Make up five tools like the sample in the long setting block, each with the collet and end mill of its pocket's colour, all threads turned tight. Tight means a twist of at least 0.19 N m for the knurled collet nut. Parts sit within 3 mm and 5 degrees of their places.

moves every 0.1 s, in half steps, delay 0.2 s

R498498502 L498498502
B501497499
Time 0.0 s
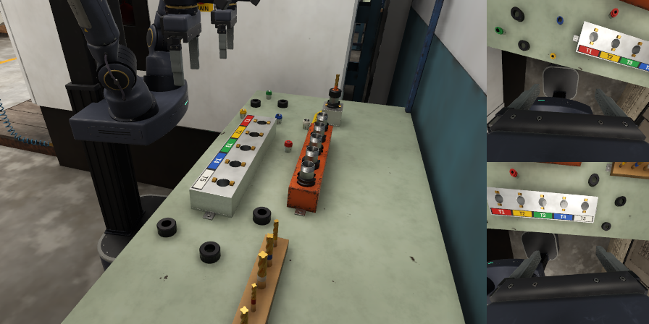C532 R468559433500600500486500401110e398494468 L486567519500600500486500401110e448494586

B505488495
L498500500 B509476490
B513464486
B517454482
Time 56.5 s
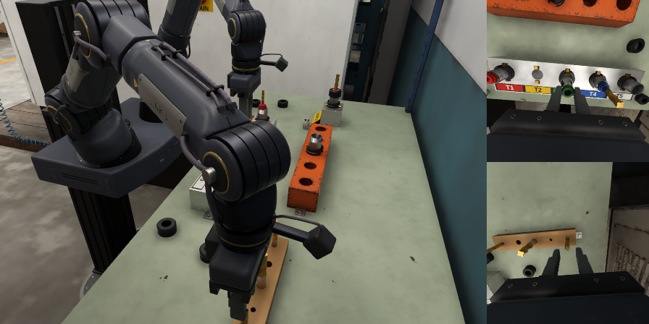C532 R499604320499600501469500405031e451526379 L501594451500600500469500405024e470497513

hold
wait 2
R501496506 L499500504
R502496508 L501500506
hold
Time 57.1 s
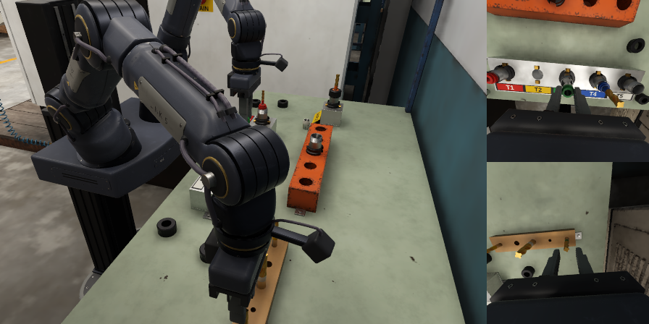C532 R499604320499600500469500405031e451525379 L501594451500600500469500405024e470497513

hold
hold
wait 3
R498506502 L498506502
R498518502 L498516502
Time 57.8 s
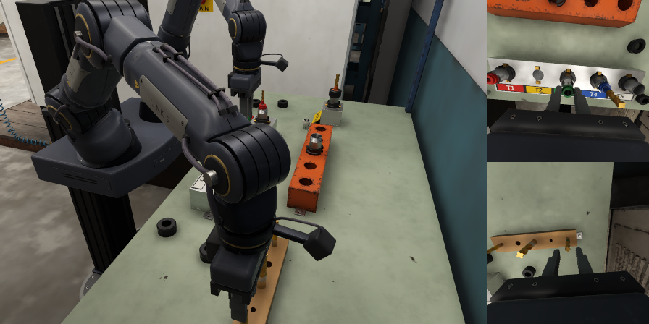C532 R500604321499600500469500405031e451525379 L501594452500600500469500405024e470497513

R498534502 L498524502
R500546502 L498526502
R498550502 L498524502
R498544502 L498520502
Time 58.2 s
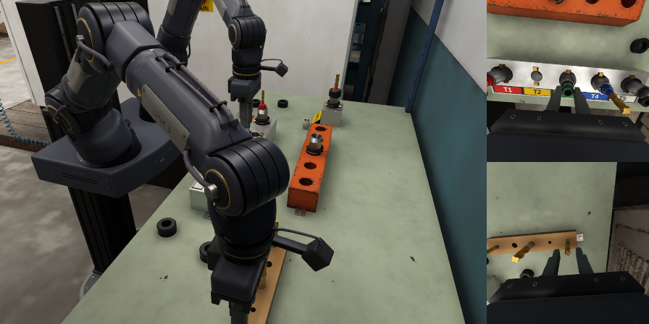C532 R500611321499600500469500405031e452528378 L501599451500600500469500405024e471498511

R498530502
R498518502 L498502502
hold
R498500502
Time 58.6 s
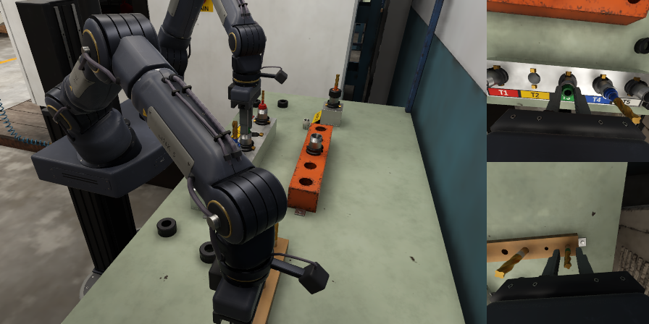C532 R500619321499600500469500405031e453530377 L501602451500600500469500405024e472499510

hold
hold
R498498502500500500469 L498500502500500500516
hold
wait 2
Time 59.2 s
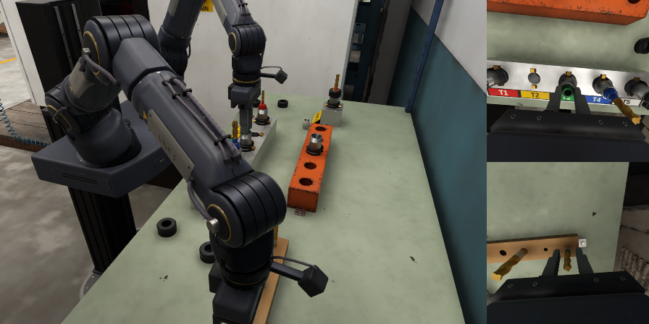C532 R500619321499600500469500405021e453531377 L501602451500600500469500405024e472499510

hold
hold
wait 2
R498480502 L498482502
R499460506 L501466506500500500504
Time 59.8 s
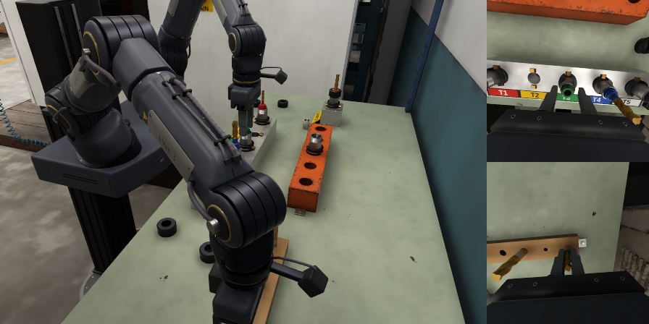C532 R500619321499600500469500405011e453531377 L501602451500600500469500405040e472499509

R499438516 L510458518
R499430535 L525460534
R499436566e486440548 L546478556
R499448594 L563500575
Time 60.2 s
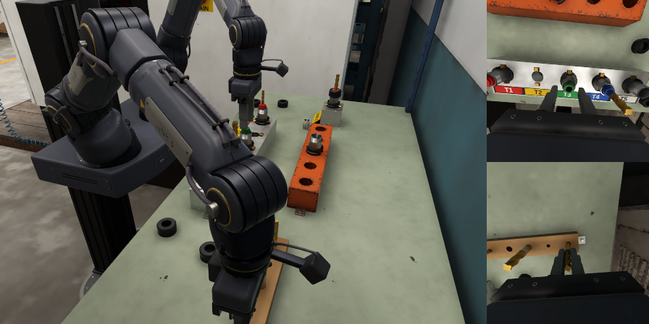C532 R500610323499600500469500405011e451524380 L503595454500600501469501405044e470497515

R501460610 L569518586
R499470613 L569524584
R499476611 L568526580
R499474613 L568524582
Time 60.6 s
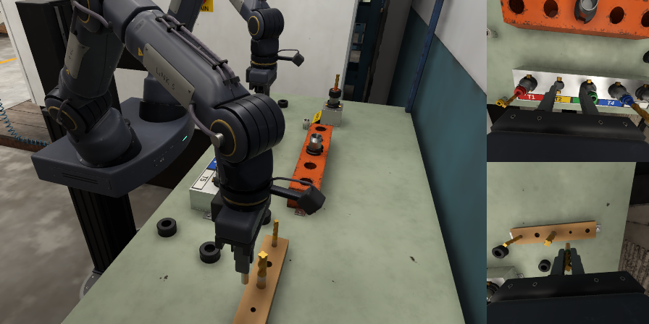C532 R500600342500600500469500405011e446510393 L516596469500600500469500405044e474498522

R499474615 L569524584
R499474613 L568524582
R501474610 L568526582
R501474610 L568526582
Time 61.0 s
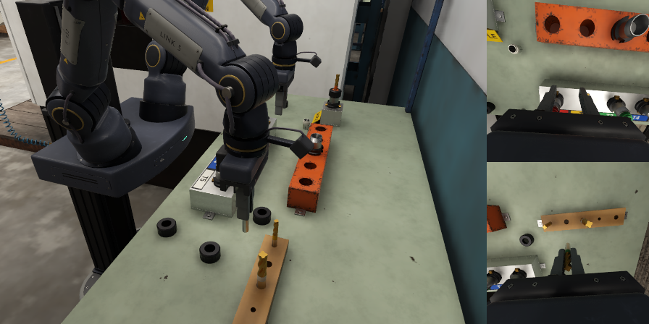C532 R500595366500600500469500405011e439501403 L531602486500600500469500405044e480501527

R499474613 L568528582
R499474613 L565530578
R499476613 L557538568
R499476611 L544542552
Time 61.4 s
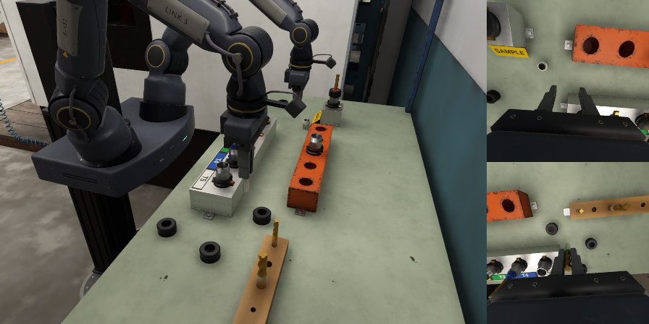C532 R500590390499600500469500405011e433496411 L546608503500600500469500405044e488507531

R499476611e488490539 L527538533
R499474611 L512528516
R499476613 L501514504
R499478613
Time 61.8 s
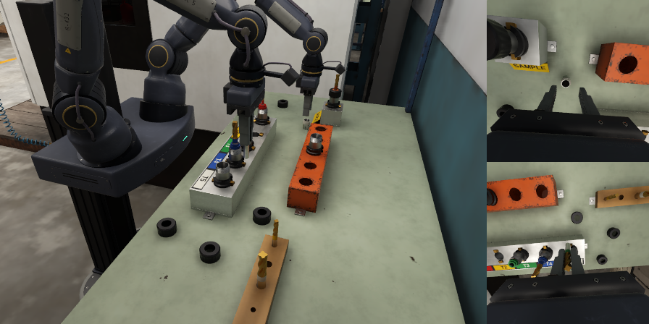C532 R501585413499600500469500405011e429494418 L554616513500600500469500405044e494512533

R499484611
R499488611
R499504600
R499520582
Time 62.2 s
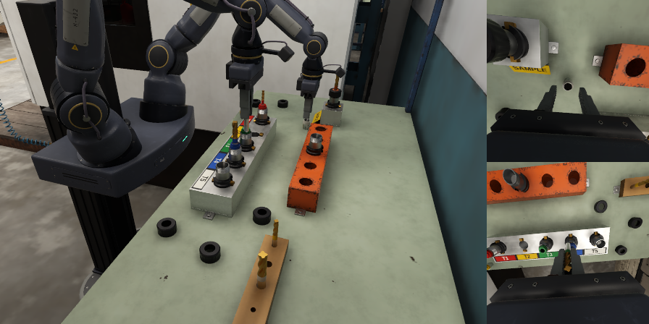C532 R501581437499600500469500405011e430493426 L555617513500600500469500405044e494512533

R498528549 L498500498
R498526521
R497514505
R498504498
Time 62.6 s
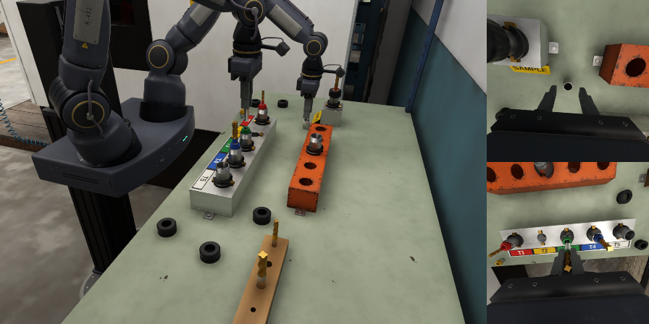C532 R501586452499600500469500405011e433494432 L555618513500600500469500405044e494512533

hold
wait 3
L498496498
R497500495 L497496496
hold
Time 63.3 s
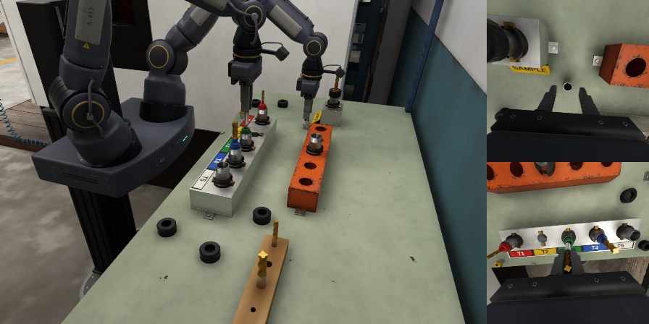C532 R501587452499600500469500405011e434494432 L554618513500600500469500405044e494512533

hold
hold
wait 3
R496506499 L498504500
R494516499 L498512502
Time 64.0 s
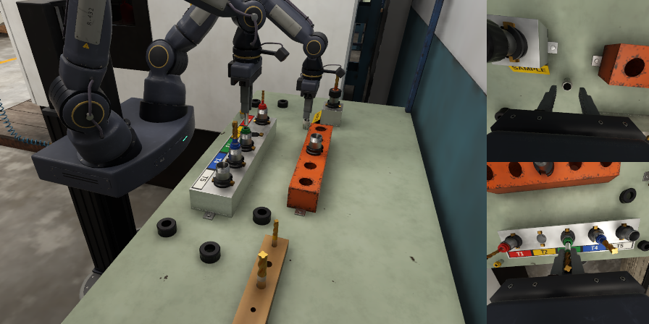C532 R501587452499600500469500405011e434494432 L554617513500600500469500405044e494512533

R496522501 L498522502
R496524501 L498528500
R498530498 L498524500
R498536498 L498514500
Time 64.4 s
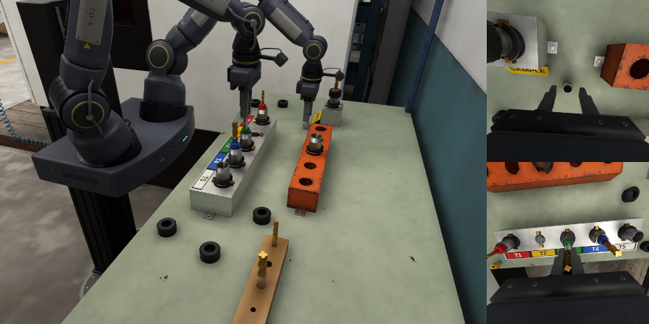C532 R501592452499600500469500405011e435495433 L555622513500600500469500405044e496514532

R498532498
R496522501
hold
L498498498
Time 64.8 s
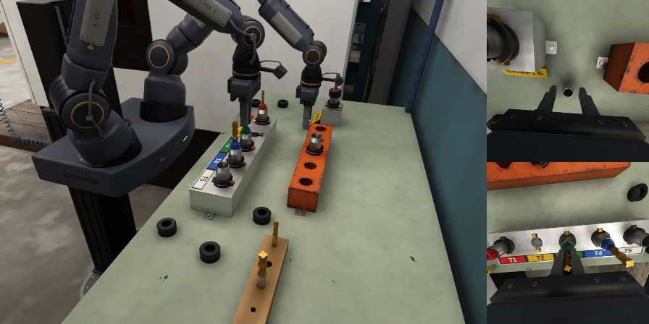C532 R501598452499600500469500405011e438496434 L555624513500600500469500405044e497515532

hold
hold
R498500498500500500516 L498498498500500500460
L498498498500500500460
L498498500500500500460
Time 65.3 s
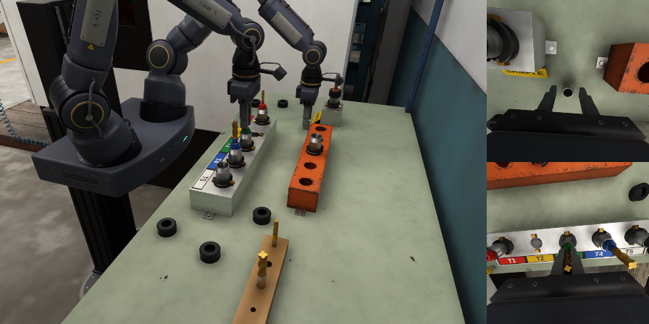C532 R501599452499600500469500405011e438496434 L555624513500600500469500405044e497515532

L498498500500500500464
hold
hold
hold
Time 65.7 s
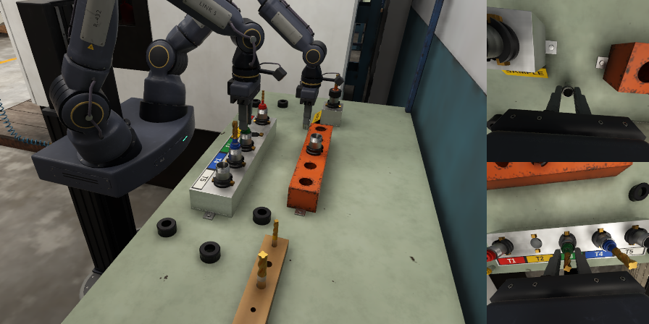C532 R501599452499600500469500405027e438496434 L555624513500600500469500405024e497515532

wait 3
R498482500 L495482497
R498462500 L492464491
R498436498 L480444472
R497420495500500500508 L465434448
R497426478 L452438428
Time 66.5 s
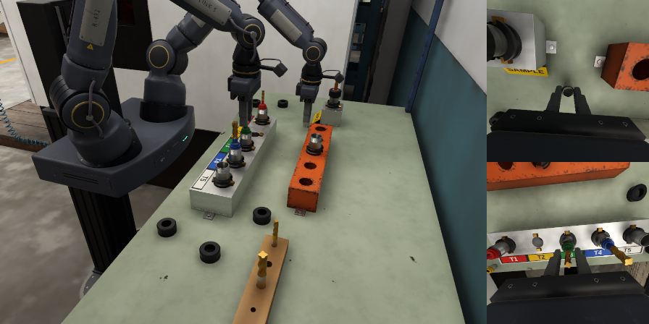C532 R501593452499600500469500405027e435495432 L554619512500600500469500405024e493512532

R501444455 L446446415
R503474426 L443454414
R506494401 L442456410
R504508391e497500468 L441458412
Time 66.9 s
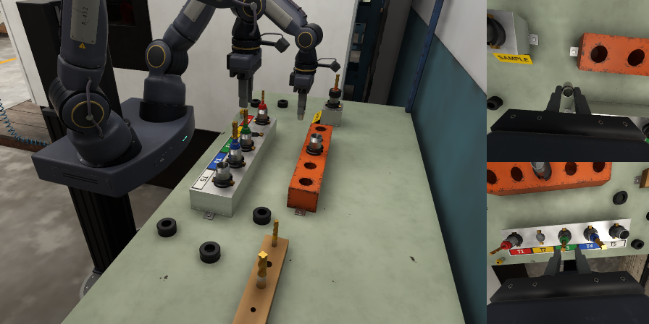C532 R501580446499600500469500405034e430493426 L544607497500600500469500405024e485505527

R503514389e502502471 L441458412
R504518391 L441458414
R505518389 L441458412
R506516392 L443458414
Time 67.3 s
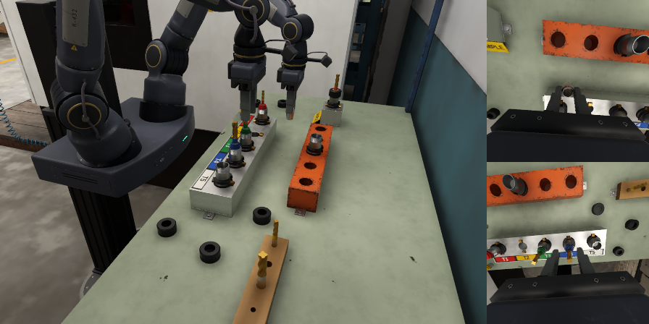C532 R502582422499600500469500405035e430494419 L532598478500600501469501405024e479501521

R504516393 L443458414
R506516391 L441456412
R506518391 L441458412
R506518391 L441458412
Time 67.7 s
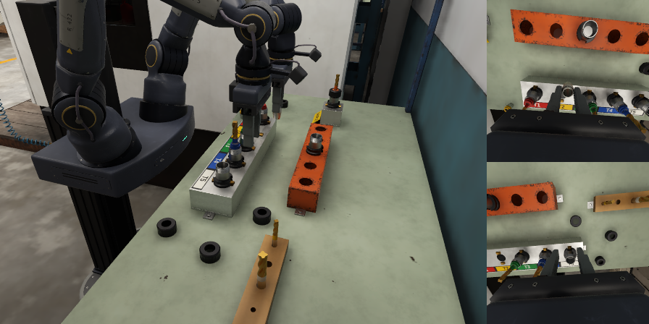C532 R504586399499600501469500405035e434496413 L520589459500600501469501405024e474499514

R504516393 L441458414
R504516393 L441460414
R506518391 L441464412
R506520392 L444478416
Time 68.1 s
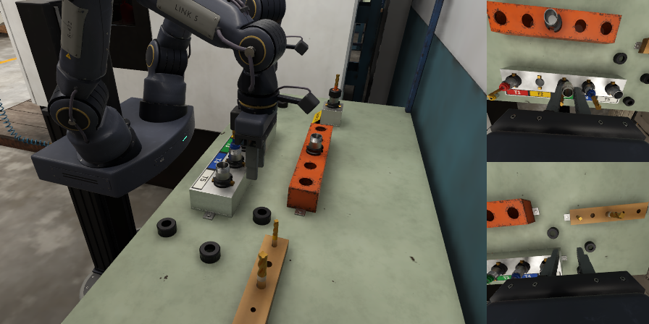C532 R505590376499600501469500405035e441501405 L507581441500600501469501405024e471499505

R505522395 L446498419
R504530409 L447524423
R503538426 L448546425
R504536458 L457560440
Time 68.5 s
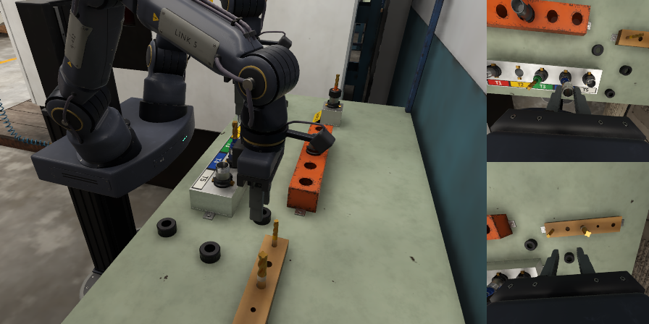C532 R506594353499600501469500405035e448510395 L496578423500600501469501405024e468503492

R500526482 L468566454
R500512498 L483552475
L492534491
L496516501
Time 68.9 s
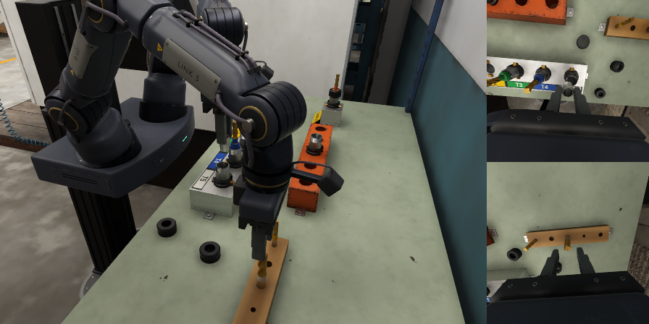C532 R507602344499600501469500405035e451515391 L488591410500600501469501405024e467509481

L499504504
R498498502
hold
hold
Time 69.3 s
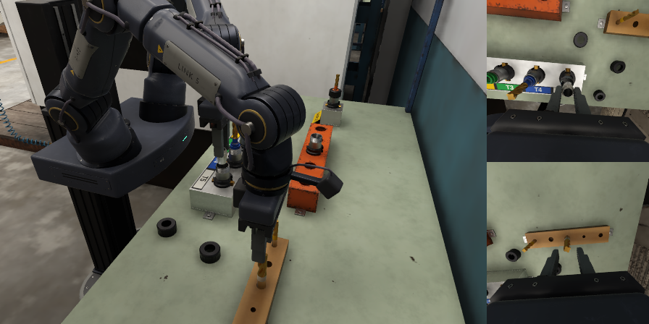C532 R507602344499600500469500405035e451515391 L487594409500600501469500405024e467509481

hold
R499498504 L499498504
R499496506 L499498506
hold
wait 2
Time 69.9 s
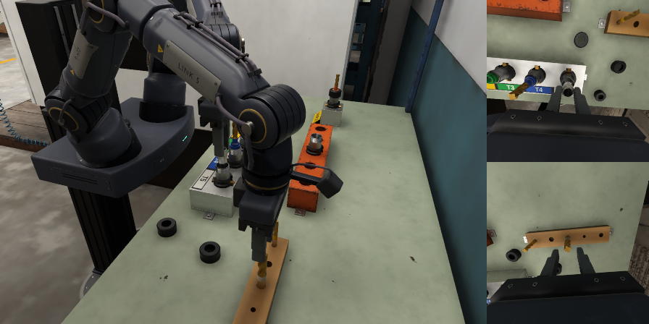C532 R507602345499600500469500405035e451515391 L487594410500600501469500405024e467509481

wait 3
R500508502 L498504502
R502522502 L500510500
R500540502e518516498 L500516500
R498552502e520520496 L500518502
R498556502e519522492 L499520504
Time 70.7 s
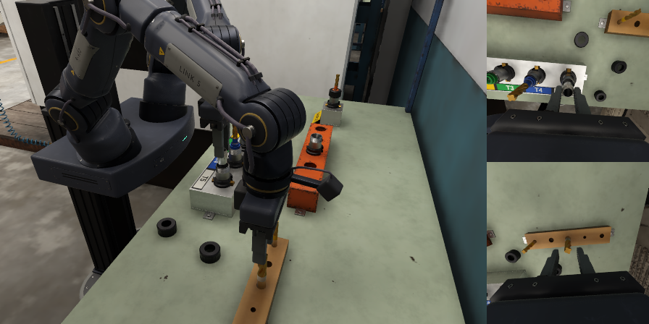C532 R508605345499600500469500405035e453516391 L488596410500600501469500405024e467510480

R498552502e516522490 L498522502
R498538502e513518493 L498518502
R498522502 L498514502
R498508502
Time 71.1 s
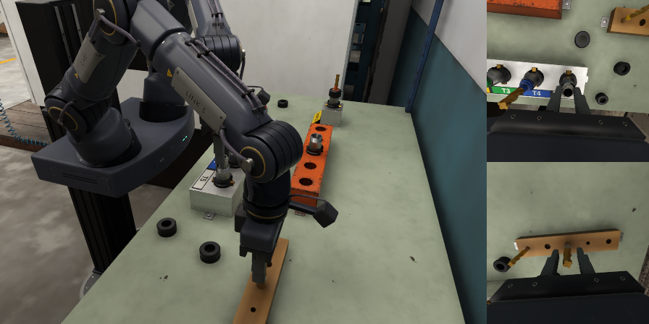C532 R507617345499600500469500405035e456520389 L488601410500600501469501405024e468511479

hold
hold
R498498502500500498465 L498500502500500500516
hold
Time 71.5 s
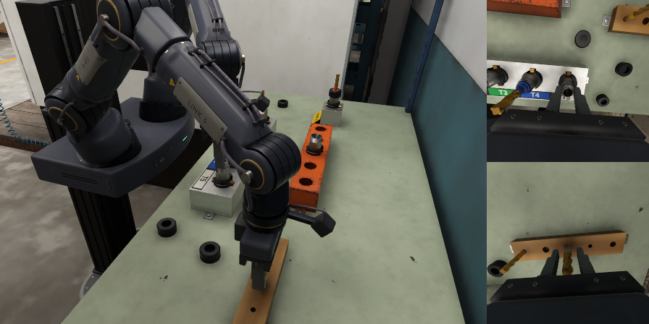C532 R507619345499600500469500405035e456521389 L488602410500600500469500405024e468511479

hold
hold
hold
hold
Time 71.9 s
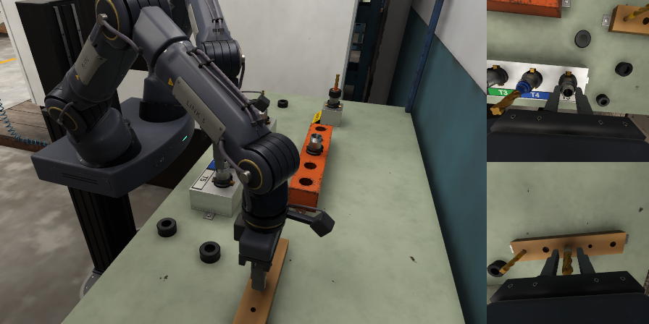C532 R507619345500600500469500405022e456521389 L488602410500600501469501405040e468511478

hold
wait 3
R500482502 L498482502
R499462504 L501466504500500500511
R495436515 L515452513500502500500
